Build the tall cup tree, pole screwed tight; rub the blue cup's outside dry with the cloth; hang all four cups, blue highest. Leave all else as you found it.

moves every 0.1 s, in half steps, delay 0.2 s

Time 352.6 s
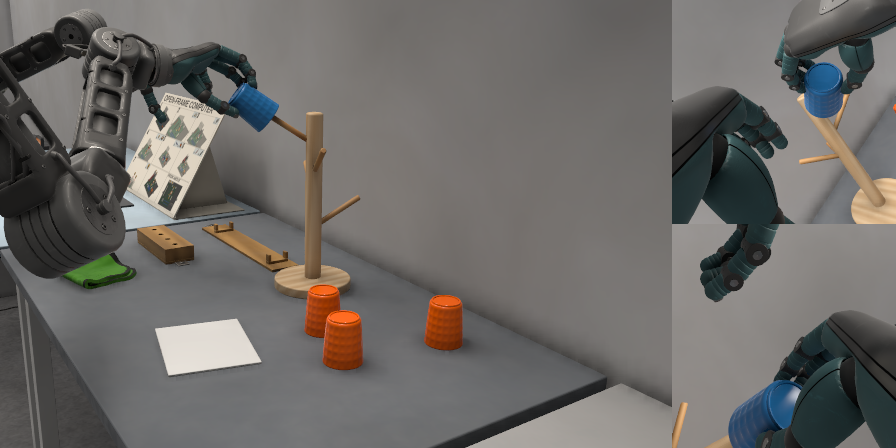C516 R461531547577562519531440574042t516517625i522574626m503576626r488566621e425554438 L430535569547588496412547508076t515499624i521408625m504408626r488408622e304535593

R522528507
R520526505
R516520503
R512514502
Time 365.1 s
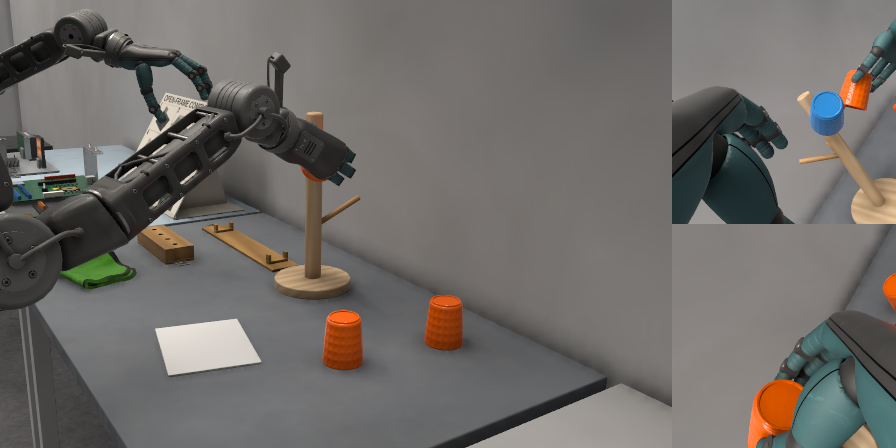C516 R496548528505525597587546484043t515514624i522571625m504573626r488566621e412561426 L430535569547588496412547508076t515499624i521408625m504408626r488408622e304535593

hold
R500502502
R502500500
hold
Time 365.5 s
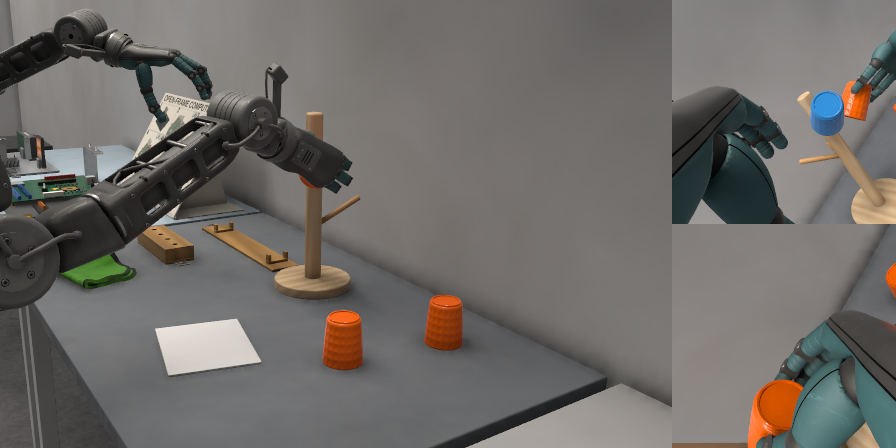C516 R495550530505525597587547484043t515514624i521571626m504573626r488566621e411561427 L430535569547588496412547508076t515499624i521408625m504408626r488408622e304535593

hold
Rt501518498i499491498m500493498 Lt500493500i500506500m500506500r500505500
Rt500506499i500497499m500497499r500499500 Lt500487500i500512500m500512500r500511500
Rt500499500i500501500m500501500r500501500 Lt500488500i500512500m500512500r500511500
Rt500497500i500503500m500503500r500504500 Lt500494500i500503500m500501499r500506500
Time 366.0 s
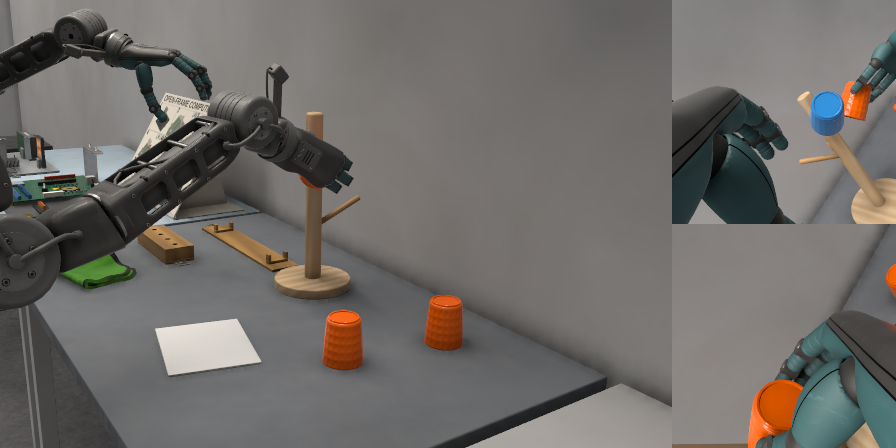C516 R496550530505525597587547484044t515514624i521571626m504573626r488566621e411561427 L430535569547588496412547508064t515493624i521414625m504414626r488413622e304535593

Rt500496500i500505500m500505500r500506500 Lt501481498i500510499m500504499r500503500
Rt500485499i500521499m500517499r500520501 Lt500497500i500503500m500502500
Rt500486500i500522500m500519500r500526500 Lt501486498i500510499m500508499
Rt500491500i500515500 Lt499508501i500497501m500501501
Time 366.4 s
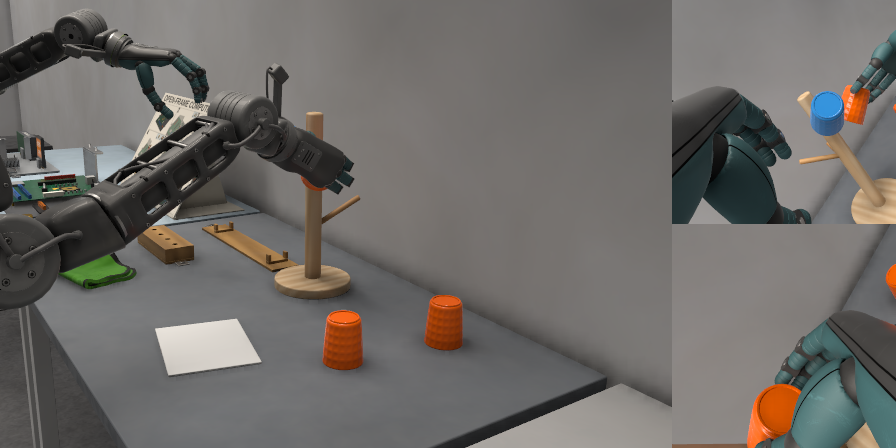C516 R496550530505525597587547484059t515507624i521580626m504581626r487575622e411561427 L430535569547588496412547508040t516477624i521424625m504420625r488420622e304535593

Rm500506500 Li500496500m500499500
hold
Lt500504500i500498500m500499500
hold
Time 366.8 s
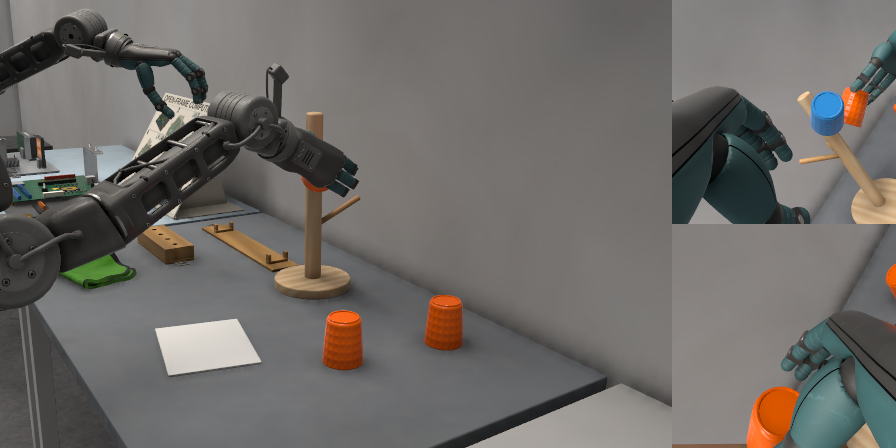C516 R496550530505525597587547484082t515498624i521595626m504595626r487596621e411561427 L430535569547588496412547508048t514484624i521421625m504421625r488420622e304535593

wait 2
R500500498
R500494488
R501488476
R503478458 L510496496498492504500
R504470444 L522492493496484508500
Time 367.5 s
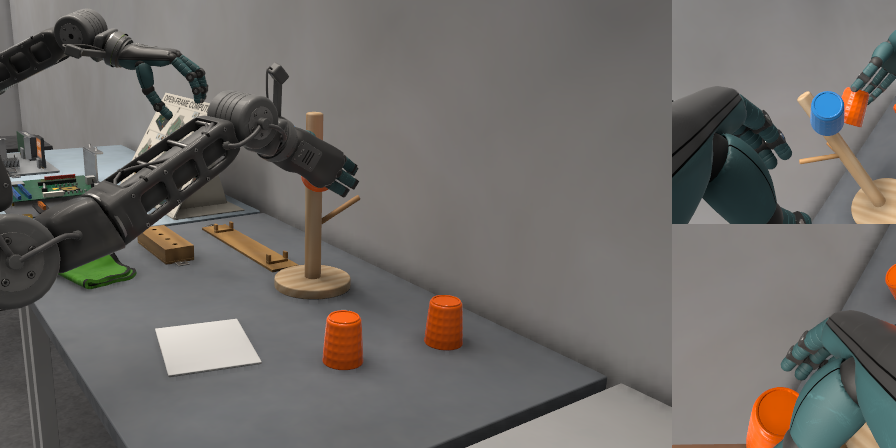C516 R496549528505525597587547484082t515498624i521595626m504595626r487596621e411561425 L430535569547588496412547508049t515485624i521421625m504421625r488420622e304535593

R507462426496498500500 L538486489494476510500
R505462414492498498500 L546482488494470512500
R503484406482500495500 L551478486494466514500
R501514404474500493500e499480418 L551480486493466516500
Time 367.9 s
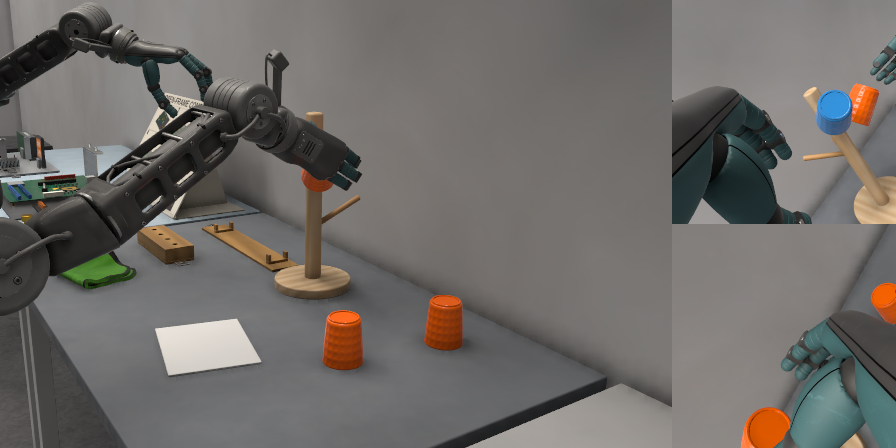C516 R496543516504526596587546484082t515498624i521595626m504595626r487596621e413559415 L435533568542591499409542496049t515485624i521421625m504421625r488420622e317540589

R499536410466498491500 L548480488493466516500
R499544414464498491500 L548480488494466514500
R499546418464498491500 L548480488494466514500
R497548420464498491500 L550480488494466514500
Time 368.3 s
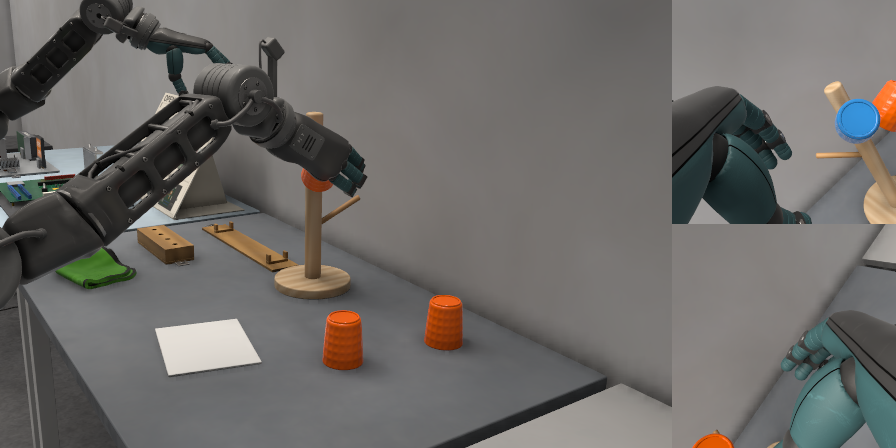C516 R497547497506544590590537476082t515498624i521595626m504595626r487596621e411555400 L445529565532595503409532472049t515485624i521421625m504421625r488420622e339541584

R499552422464498489500 L551480486493466516500
R498556428464500489500 L551480486493466516500
R496560434464500491500 L548480488494466514500e583450477
R496566440464500491500 L548480488494468514500e574438489
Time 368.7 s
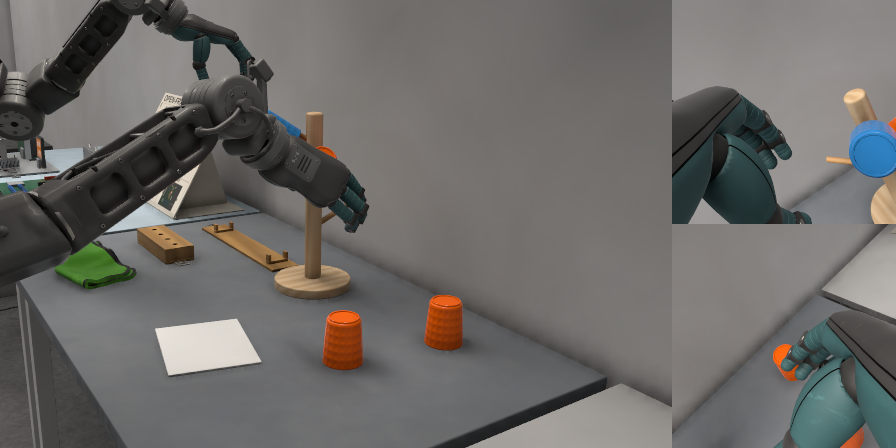C516 R497558480509564576592523469082t515498624i521595626m504595626r487596621e407551388 L455525563521598505416520449049t515485624i521421625m504421625r488420622e359536577

R496570446464498491500 L550480490494468514500e572430488
R496570452464498491500e487486474 L550482490492466514500e571428480
R495558458470498491500 L550484488494466514500e565426476
R497544468478500493500 L550488488494466512500e559428470
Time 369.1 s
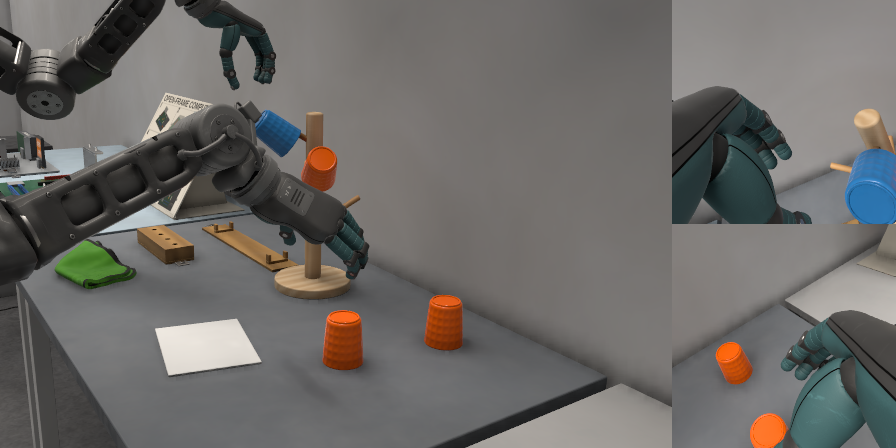C516 R496572467514580558594509466082t515498624i521595626m504595626r487596621e404547381 L465521560510599503429509430049t515485624i521421625m504421625r488420622e374522574

R499526484488500498500 L550496488494464510500e553432464
L550504490496464506500e549438460
R502500500498500500500 L552514488498464504500e544442453
R500498500 L553522486500464502500e540444445
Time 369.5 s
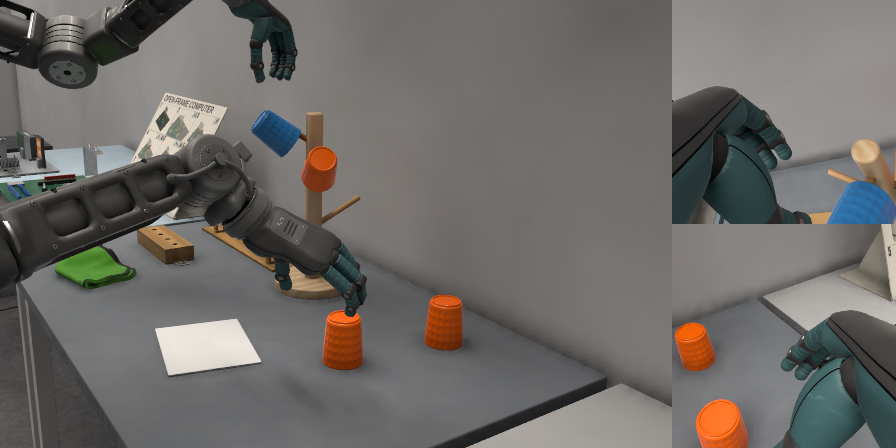C516 R496580461517587547594501466082t515498624i521595626m504595626r487596621e402547380 L475520558501600500449501414049t515485624i521421625m504421625r488420622e386508567

L551526486500462500500e536444435
L548528488500464498500e539444423
L540524489500470498500e531444425
L530520493500476500500e523446425
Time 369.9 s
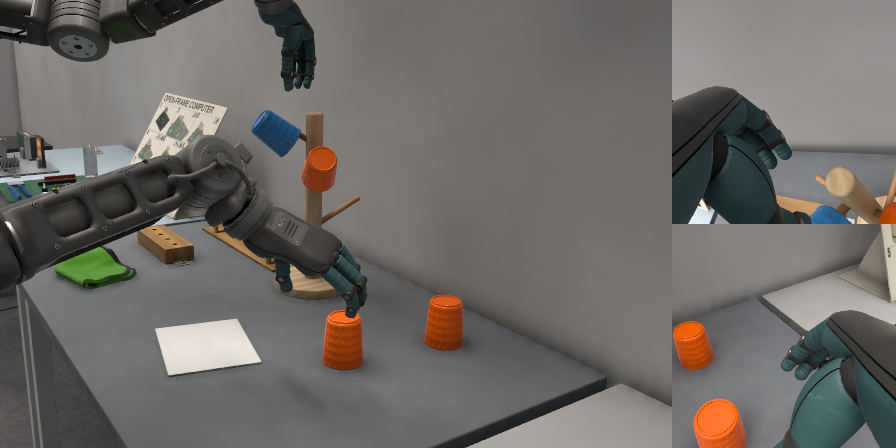C516 R496580461517587546594500465082t515498624i521595626m504595626r487596621e402547380 L485524555500600500473500404049t515485624i521421625m504421625r488420622e394496553

L516510499500486500500e512464452
hold
hold
hold
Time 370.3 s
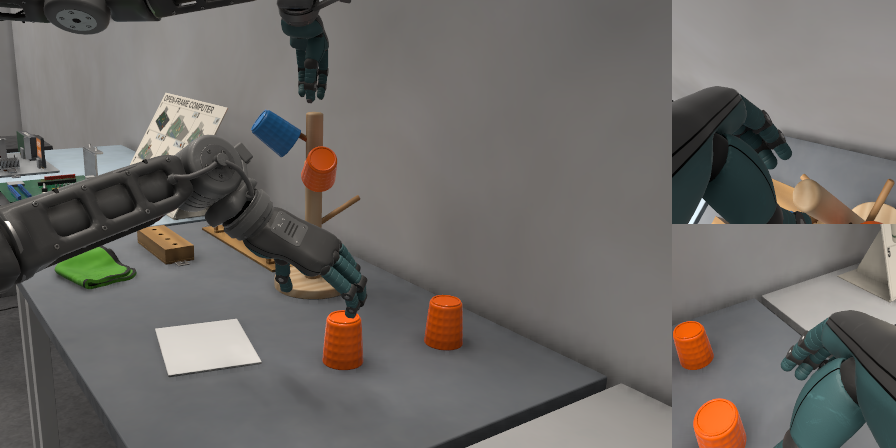C516 R496580461517587546594500465082t515498624i521595626m504595626r487596621e402546380 L491527554500600499487499401049t515485624i521421625m504421625r488420622e397488543

R507510518 L500510502t500499500r500504500
R519520539 L502520502502500500500t501492500i500504500m500502500
R528530563502500500500 L502530502t500497500i500503500m500503500e498508500
R532538571 L500532500t501490499i500506499m500503499e500508504
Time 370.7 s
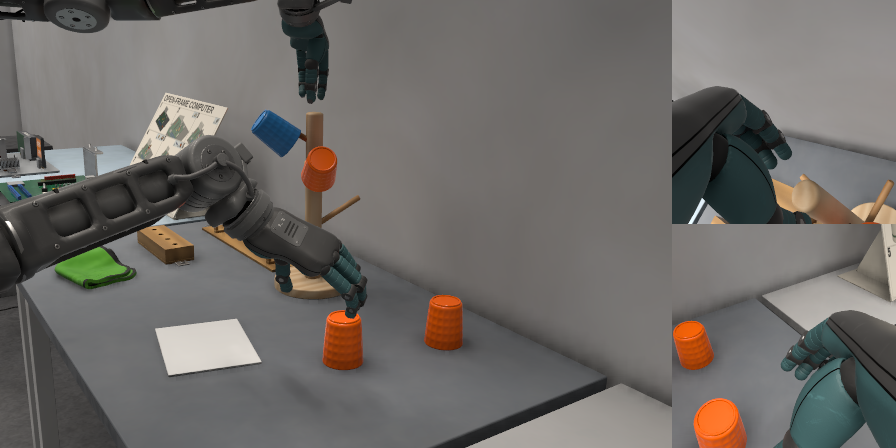C516 R497581463517587546594500465082t515498624i521595626m504595626r487596621e404548383 L491529554500600499487499401049t515485624i521421625m504421625r488422622e397489543

R526546563 L500534502t500501500i500501500m500501500e498508506
R518550547500500498500 L500530502e498508504
R511552526 L500526500e500504500
R506550512 L500520498i500499500e498504500
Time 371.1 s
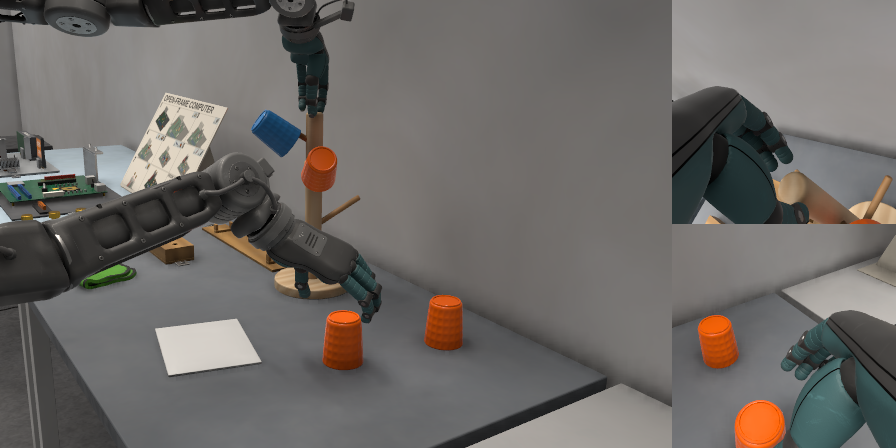C516 R503590476517587547594501465082t515498624i521595626m504595626r487596621e409554395 L491535555500600501487501401039t515479624i521426625m504424625r488424622e397491544

R502540504 Lt500501500e500500500
R500530502
R500516502
R500506502
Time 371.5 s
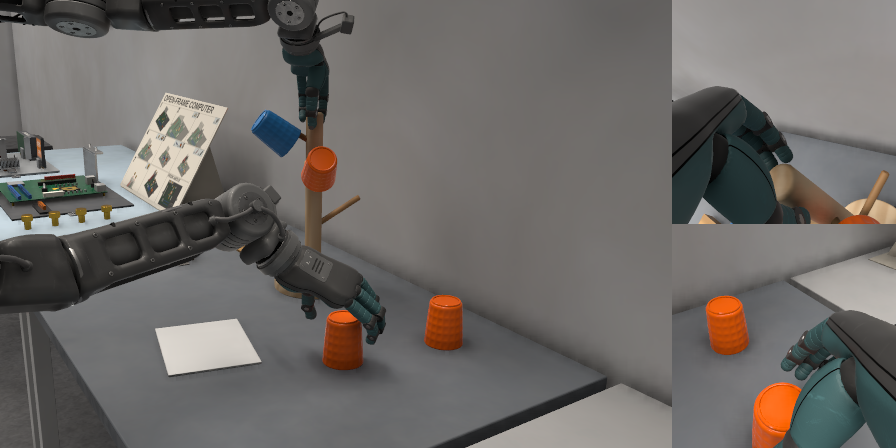C516 R504599479518587547594500465082t515498624i521595626m504595626r487596621e408556399 L491538554500600500487500401043t515482624i521424625m504424625r488424622e397491544

L500500500
hold
Rt500505500i500496500m500495500r500495500 Lt500494500i500506500m500506500r500506500
Lt500488500i500512500m500512500r500512500
Rt500505500m500495500r500495500 Li500512500m500512500r500512500
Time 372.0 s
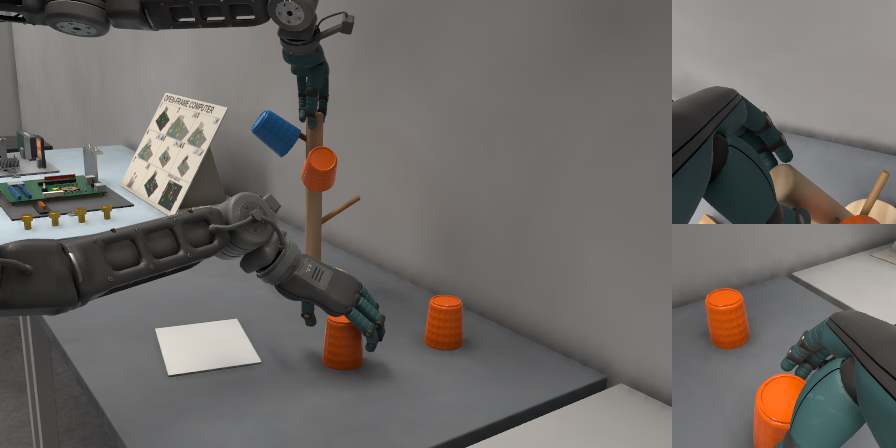C516 R504600479518587547594500465082t515498624i521595626m504595626r487595621e408556399 L491538554500600500487500401043t515482624i521424625m504424625r488424622e397491544

Rt500505500i500496500m500495500r500495500 Lt500498500i500501500m500500499r500505500
Rt500505500m500495500r500495500 Lt501493498i500501499m500498499
Rt500505500i500496500m500495500r500495500 Lt502485495i499506497m500500499
Rt500504500i500496500m500495500r500495500 Lt502481494i499509497m500503499
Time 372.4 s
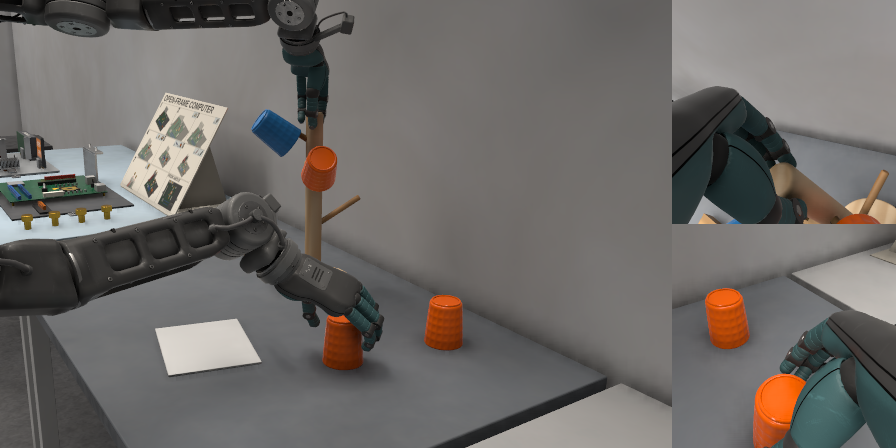C516 R504600479518587547594500465069t515505624i521589626m504588626r488588621e408556399 L491538554500600500487500401027t515475625i521433626m504433625r488435622e397491544

Rt500504500i500496500m500495500r500495500 Lt501485495i499510497
Rt500504500i500496500m500495500r500495500 Lt501484495i500514496m500505498r500503500
Rt500504500i500496500m500495500r500495500 Lm500505499
Rt500504500i500496500m500495500r500495500
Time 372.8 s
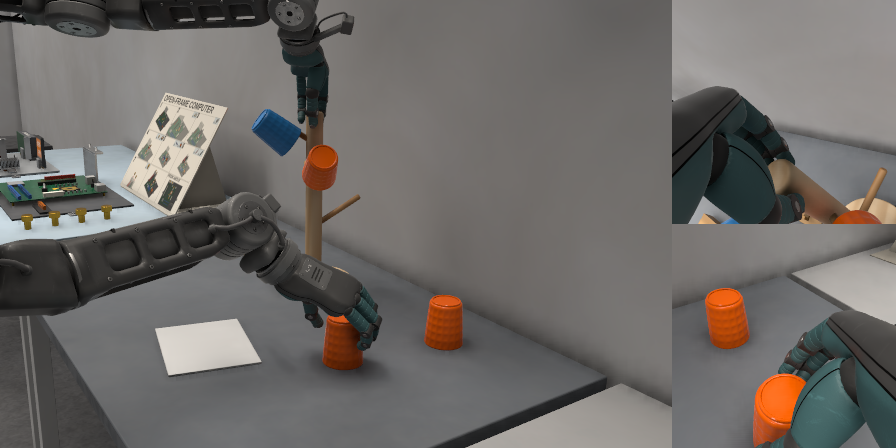C516 R504600479518587547594500465058t515510624i521585626m504582626r488582621e408556399 L491538554500600500487500401023t515470623i521432625m504433624r488435622e397491544

Rt500504500i500495500m500494500r500495500 Lt502483495i499513497
Rt500504500i500495500m500494500r500495500
Rt500499500i500495500m500499500r500495500
Ri500494500r500495500
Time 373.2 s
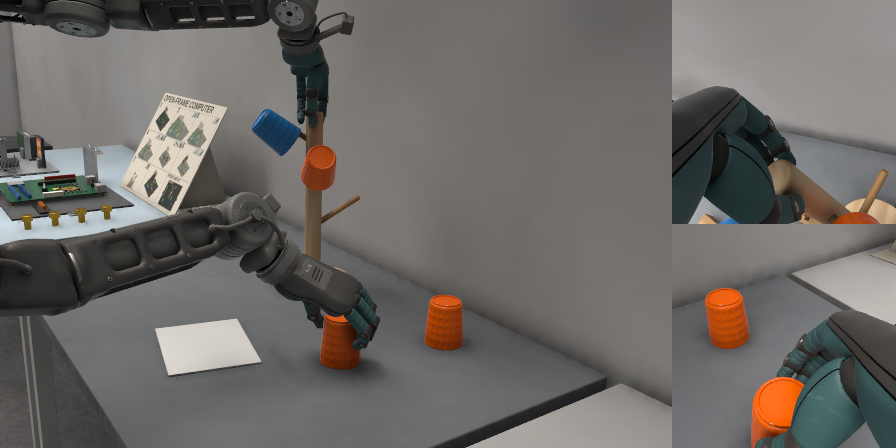C516 R504600479518587547594500465049t515514624i521579626m504576626r488576621e408556399 L491538554500600500487500401022t515471623i522433625m504434624r488438622e397491544

Ri500494500r500495500
Ri500494500r500495500
Rt500505499i500497499m500498499r500498500
Rt501515499i500494499m500495499
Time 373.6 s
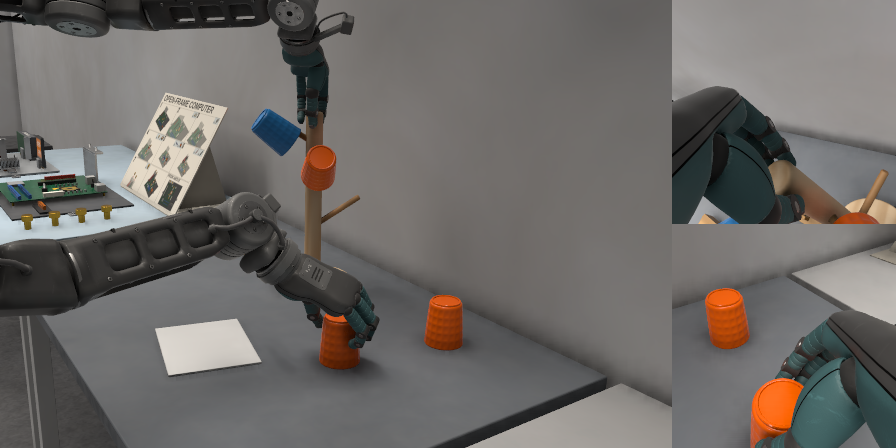C516 R504600479518587547594500465048t515512624i521573626m504576626r488569621e408556399 L491538554500600500487500401022t515471623i522433625m504434624r488438622e397491544

Rt501523496i500490497m500494498
R500498500t501523496i499488497m500494498
R500486500t501523496i499486497m500492498r500497499
R500470500m501491498r500496499 L500500500500502500500
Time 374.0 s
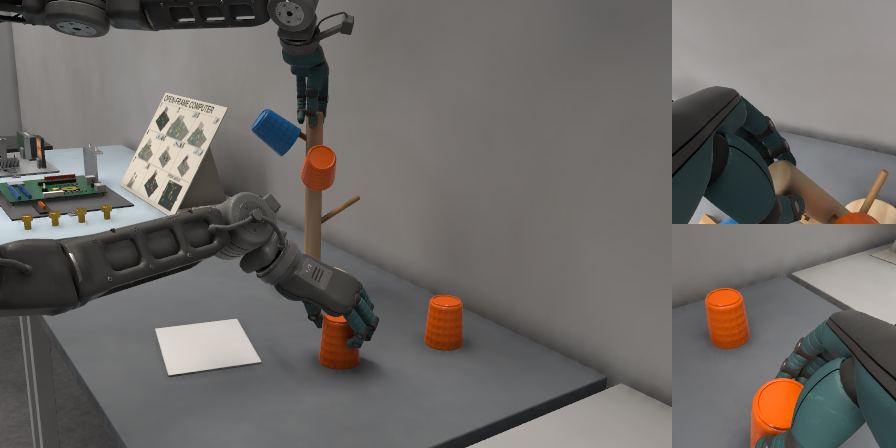C516 R504600479518587547594500465044t515515624i521573625m504575625r488569622e408556399 L491538554500600500487501401022t515471623i522433625m504434624r488438622e397491544

R502450500 L500498500500510500500
R502434500e516488487 L502498500500522500500e490504550
R502418500 L502498502500532500500
R504410502502500502500 L502498500500536500500e484494563
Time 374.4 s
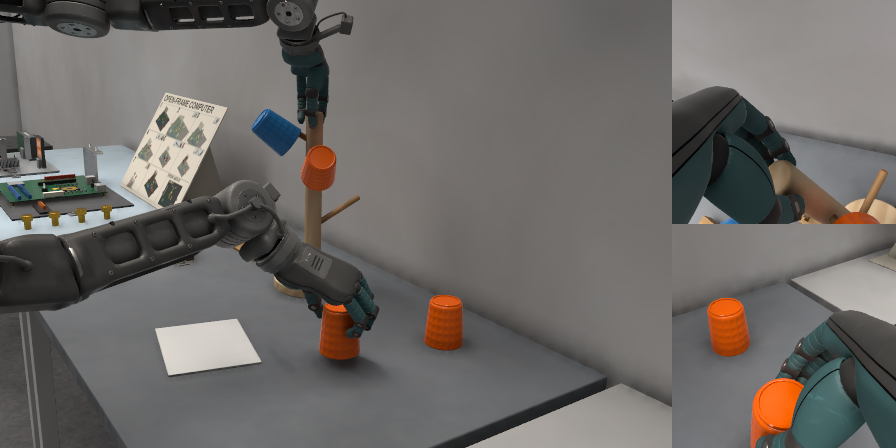C516 R504593479517587547594500465043t515515624i521572626m504574625r487567621e410555397 L491538554500600501482501402022t515471624i521433625m504434624r488438622e396492548

R506410512508500506500 L500498498500538500500e482492561
R511418524516500511500 L500498500500538500500e478486559
R515442535524500515500 L500498500498538500500
R517468541527500519500 L500498500498538500500
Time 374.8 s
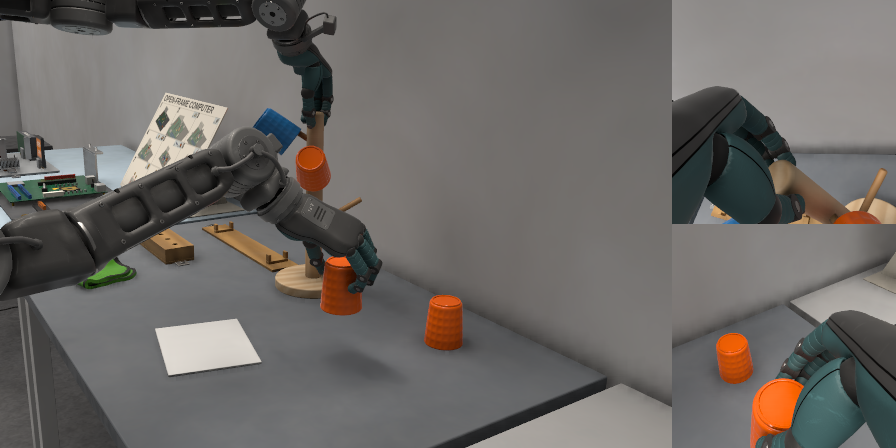C516 R504575481515585550594504465043t515515624i521572626m504574625r487567621e415553398 L491539554500600501458501409022t515471624i521433625m504434625r488438622e392491561

R517484543529500521500 L500498500500538500500
R516486545529500521500 L500498500500538500500
R516486545529500519500 L500498500500538500500
R516488547529500519500 L502498500498538500500e481498533
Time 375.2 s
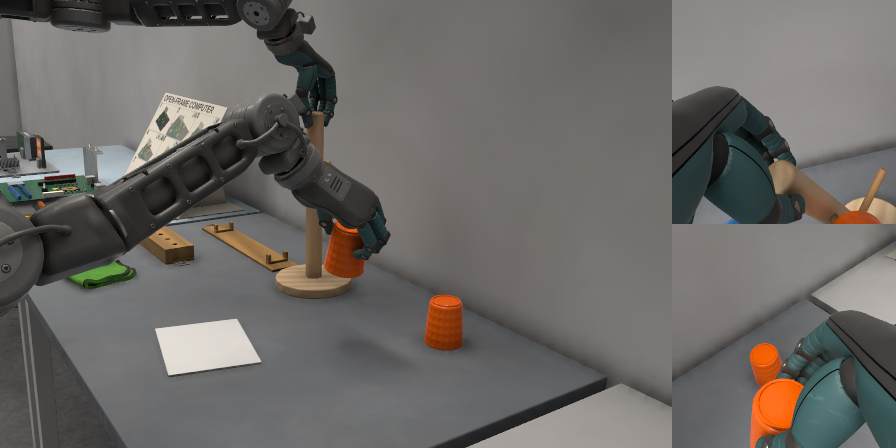C516 R507568489504576565592523468043t515515624i521572626m504574625r487567621e420554405 L491539554501600501435501424022t515471624i521433625m504434625r488438622e388492569

R516490547529500521500 L500498500498538500500
R516488547529500521500 L500498502500538500500
R516488549529500521500 L500498500500538500500
R514488555529500519500 L500498498500538500500
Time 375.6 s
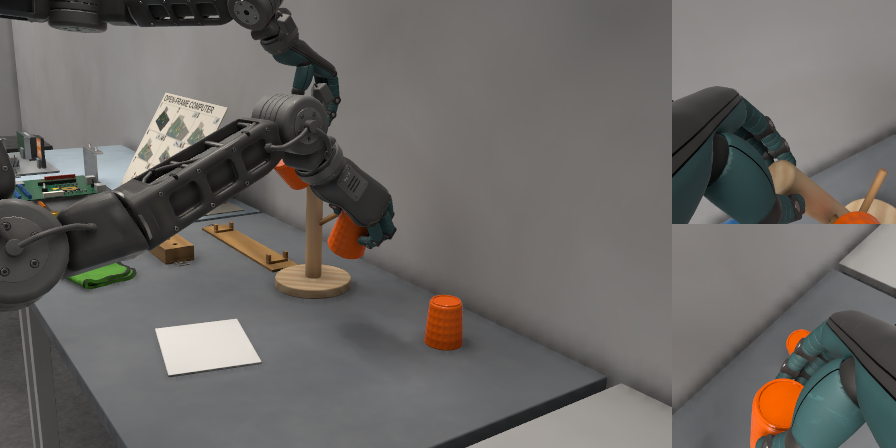C516 R510565499494561579587542475043t515515624i521572626m504574625r487567621e423554414 L491539554501600500417501444022t515471624i521433625m504434625r488438622e384492576

R512486568529500519500 L502498500500534500500
R509484578527502519500 L500498500500528500500t501484495i499513496m501505498
R508484572523502517500 L500498502500518500500
R506488558518500513500
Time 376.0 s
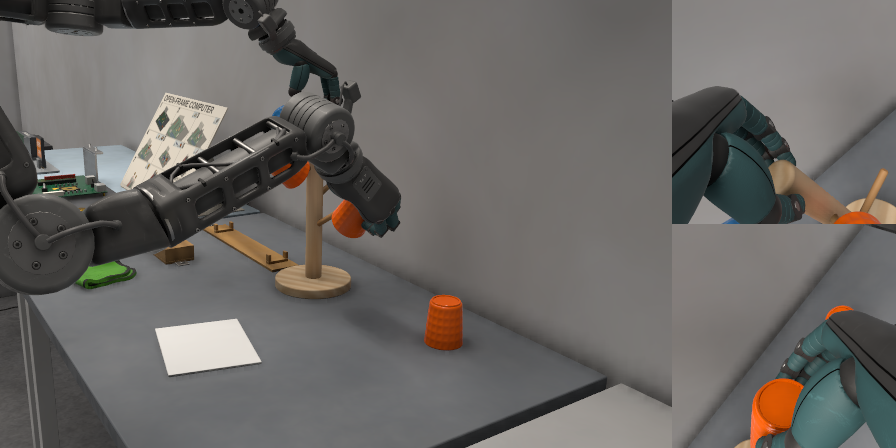C516 R512561512486541590580558485043t515515624i521572626m504574625r487567621e426554425 L491539554501600500406501466022t515471624i521433625m504434625r488438622e382493579

R503494532
hold
hold
hold
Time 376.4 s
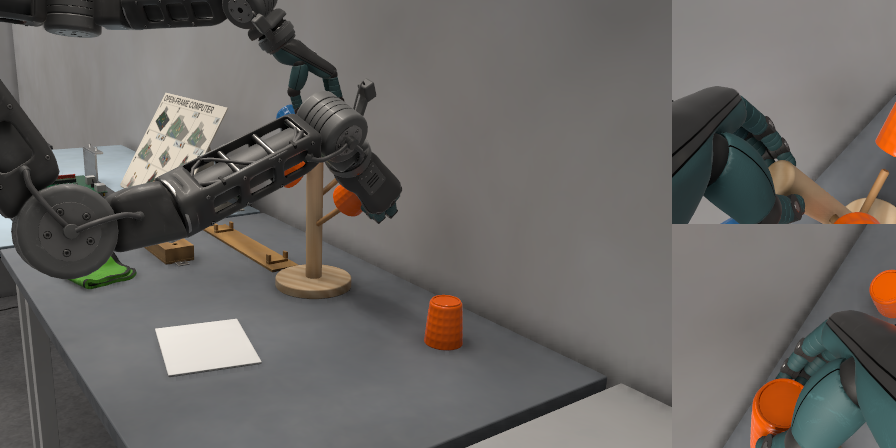C516 R513559522484531594575565491043t515515624i521572626m504574625r487567621e427554431 L491539554501600500404501472022t515471624i521433625m504434624r488438622e381493580

hold
hold
hold
L502496500
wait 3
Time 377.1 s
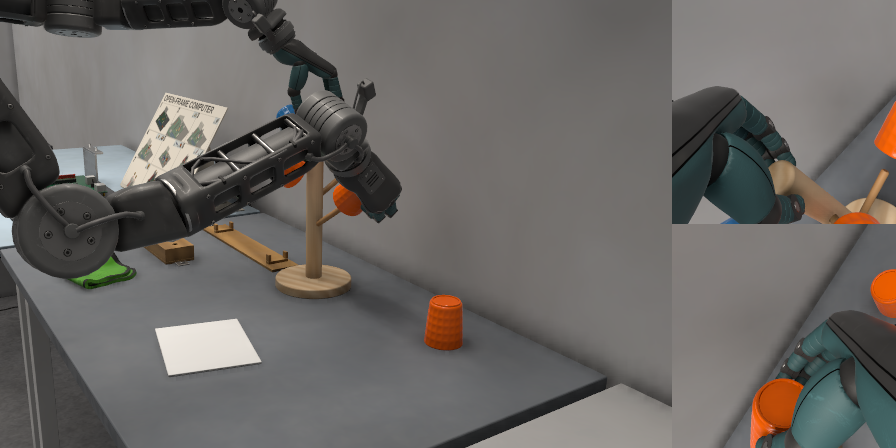C516 R513559522484531594576565491043t515515624i521572626m504574625r487567621e427554431 L491539554501600500404501472022t515471624i521433625m504434624r488438622e381493579

R496510508500500502500
R487522518
R479536529500498502500
R475542535502496502500
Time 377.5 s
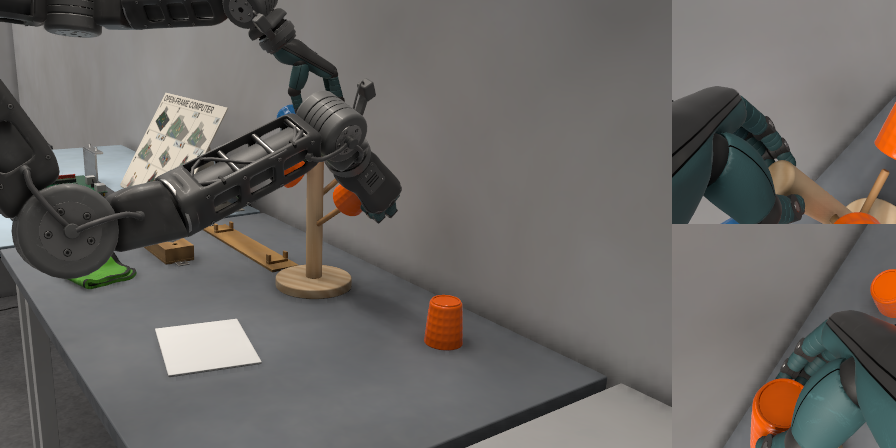C516 R512560523484531594575565491043t515515624i521572626m504574625r487567621e427554432 L491538554501600500404501472022t515471624i521433625m504434624r488438622e381493579

R477544533
R481540529500498502500e490506506
R483534525e500502496
R487528520e506498486
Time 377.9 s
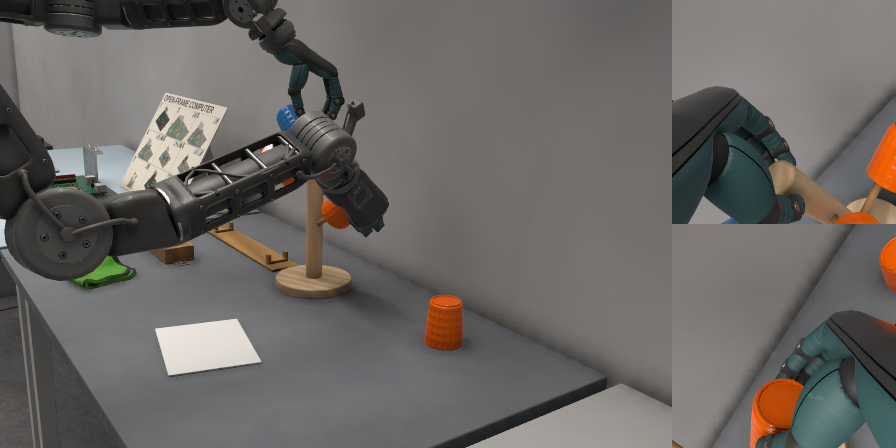C516 R507569529482530593574566493043t515515624i521572626m504574625r487567621e424556434 L491538554501600500404501472022t515471624i521433625m504434624r488438622e382493579

R489524516e502498490
R492518512
R496510508
hold
